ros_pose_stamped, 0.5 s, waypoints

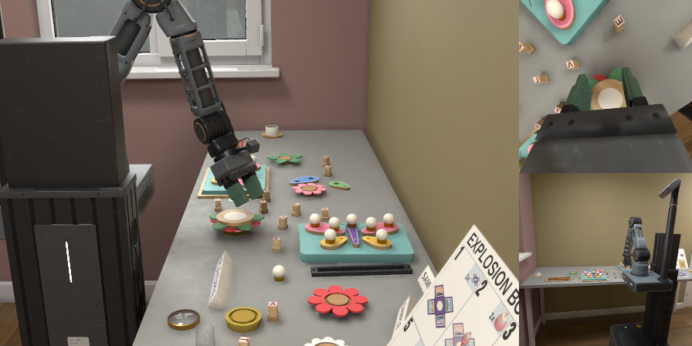R 22 -361 102, -31 -45 -84, -82 57 0, 50. Base. Camera -1394 -434 612, 95 3 -30, 3 -100 -2
pose: {position: {x: 0.0225, y: -0.3608, z: 0.1016}, orientation: {x: 0.444, y: -0.849, z: 0.133, w: 0.254}}
gripper: {position: 0.0497}
base: {forward: 0.0000, left: 0.0000, turn_left: 0.000}

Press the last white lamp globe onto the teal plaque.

pose: {position: {x: -0.1593, y: -0.4154, z: 0.0907}, orientation: {x: 0.259, y: -0.921, z: 0.077, w: 0.281}}
base: {forward: 0.0001, left: 0.0000, turn_left: 0.000}
